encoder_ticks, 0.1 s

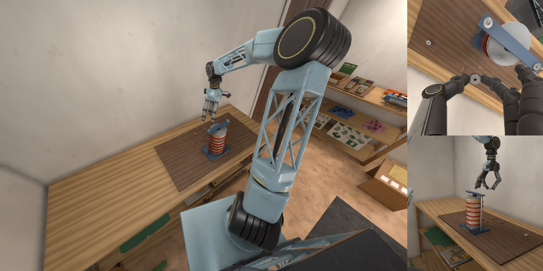R joints 41 31 44 99 -25 59 -128, 707 -100 309, 0 -1 -100, -77 64 -1, 22, tips 0 -23 175, 30 94 176, 0 22 177, -30 94 176. Torso joints 515. Head -17 48. Camera 15 181 885, 64 -20 -74, -29 -96 0
2513,2401,2546,3180,1764,2724,586,22,0,-23,175,30,94,176,0,22,177,-30,94,176,515,1854,2594

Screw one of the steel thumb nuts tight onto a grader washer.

2551,2371,2591,3220,1777,2725,488,7,0,-16,173,30,94,176,0,9,173,-30,94,176,515,1854,2594
